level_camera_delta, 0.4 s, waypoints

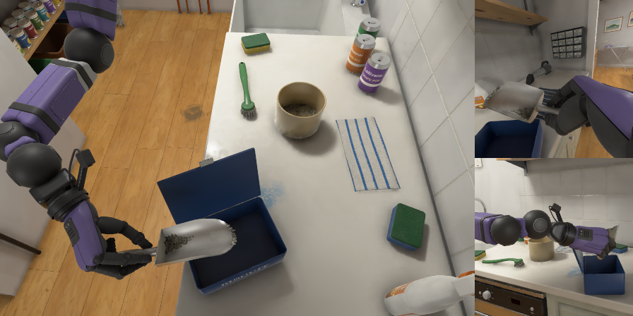R -178 520 131, 75 66 -6, 8 -18 -98, 10, tips 15 34 122, 24 59 122, 6 58 123, -8 29 64, -17 31 57. Base. Camera 710, -2 85 53, 100 3 0

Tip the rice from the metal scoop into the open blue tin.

R496539499488490520490t504521491i498489496m500494498r500500499l501500501 B500500500
